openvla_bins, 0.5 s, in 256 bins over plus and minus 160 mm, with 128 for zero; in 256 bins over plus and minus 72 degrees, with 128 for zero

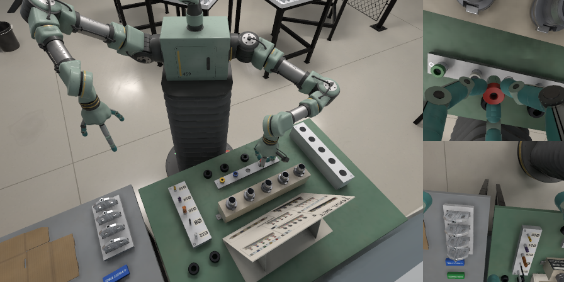R -391 -30 922, 0 59 81, 100 -2 2, 142, tips 0 -82 147, 71 41 147, -71 41 147. L 227 85 1084, 0 60 80, -34 75 -56, 20, tips 0 18 146, 15 -9 146, -17 -9 146. Base. Camera 1044, 1 -59 -80

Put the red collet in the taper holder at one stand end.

128 128 128 128 128 128 255 128 128 128 128 128 128 128 128 128 213 120 88 128 128 128 8 128 127 128 128 128 128 129 128 127 128 128 128
